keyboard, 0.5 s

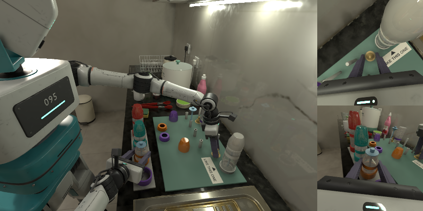R -60 531 490, 32 37 87, 94 1 -34, 54. L 285 559 533, 27 96 -11, -39 0 -92, 41. Base. Camera 589, 1 51 86, 100 -3 0

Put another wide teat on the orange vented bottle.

R> x10 L> a1 f1 x21
